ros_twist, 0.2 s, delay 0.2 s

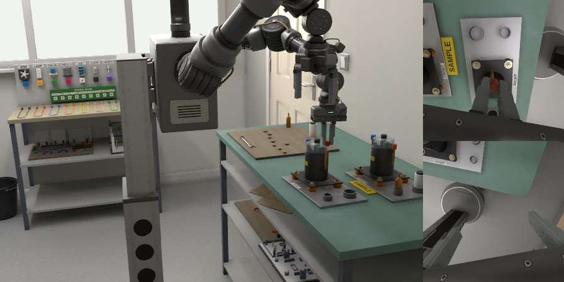R 389 -303 392, 0 0 -100, 50 -87 0, 110. L 525 -93 191, 0 0 -100, -99 15 0, 14. Base. Camera -134 -1605 666, 16 95 -28, 98 -18 -3

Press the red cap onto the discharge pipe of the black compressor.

right_twist: {linear: {x: 0.000, y: 0.000, z: 0.000}, angular: {x: 0.00, y: 0.00, z: 0.00}}
right_gripper: {position: 0.110}
left_twist: {linear: {x: 0.001, y: -0.001, z: 0.001}, angular: {x: 0.01, y: -0.02, z: 0.00}}
left_gripper: {position: 0.007}
cmd_vel: {linear: {x: 0.000, y: 0.000}, angular: {z: 0.00}}
